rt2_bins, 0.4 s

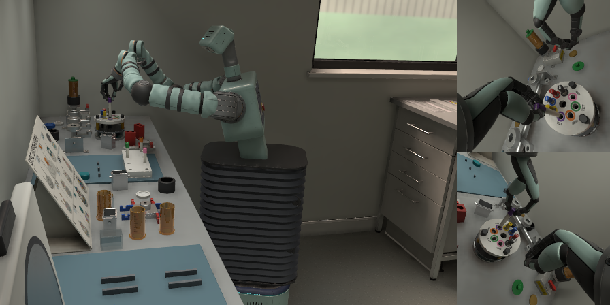R 636 -175 204, 0 0 -100, 77 64 0, 0, tips 13 34 104, 18 44 105, 3 44 104. L 637 -39 187, 0 0 -100, -96 29 0, 8, tips 13 -28 104, 20 -48 105, 5 -48 105. Base. Camera -25 2100 713, 5 -95 -32, -99 -8 6

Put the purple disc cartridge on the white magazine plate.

0 128 128 128 128 128 128 255 128 128 128 128 128 128 128 128 128 128 128 123 128 128 128 255 128 128 128 128 128 128 128 128 128 128 128 128
